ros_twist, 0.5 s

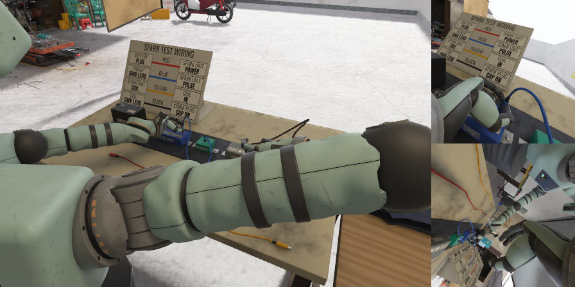R 409 -425 181, 92 31 -26, -32 95 0, 36, tips 12 15 104, 18 64 105, 3 64 105. L 672 -198 61, 28 -84 -47, -95 -31 0, 2, tips 15 -28 90, 16 -47 91, 5 -38 52. Base. Camera -166 -334 572, 82 2 -57, 3 -100 1

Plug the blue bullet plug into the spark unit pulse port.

right_twist: {linear: {x: 0.000, y: 0.000, z: 0.000}, angular: {x: 0.00, y: 0.00, z: 0.00}}
right_gripper: {position: 0.036}
right_thumb: {thumb_x: 0.000, thumb_y: 0.000, thumb_z: 0.000}
right_index: {index_x: 0.000, index_y: 0.000, index_z: 0.000}
right_middle: {middle_x: 0.000, middle_y: 0.000, middle_z: 0.000}
left_twist: {linear: {x: -0.002, y: 0.011, z: -0.002}, angular: {x: 0.00, y: 0.00, z: 0.00}}
left_gripper: {position: 0.000}
left_thumb: {thumb_x: 0.001, thumb_y: -0.013, thumb_z: -0.009}
left_index: {index_x: 0.002, index_y: 0.009, index_z: -0.008}
left_middle: {middle_x: 0.000, middle_y: 0.000, middle_z: 0.000}
cmd_vel: {linear: {x: 0.000, y: 0.000}, angular: {z: 0.000}}
